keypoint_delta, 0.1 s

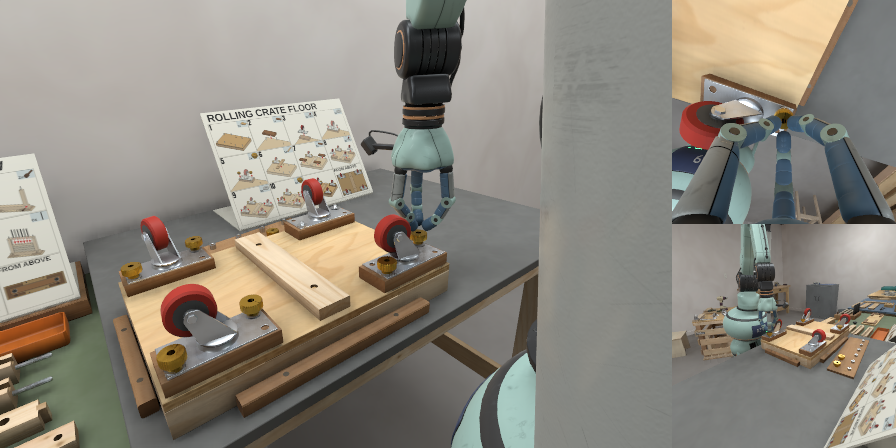R 123 234 561, 0 100 0, 89 0 45, 10, tips 0 -12 147, 11 7 147, -11 6 146. Base. Camera 352, -2 39 92, 100 5 0

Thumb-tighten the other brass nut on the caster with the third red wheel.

R500500500512500493487500508t500500500i500500500m500500500 B500500500
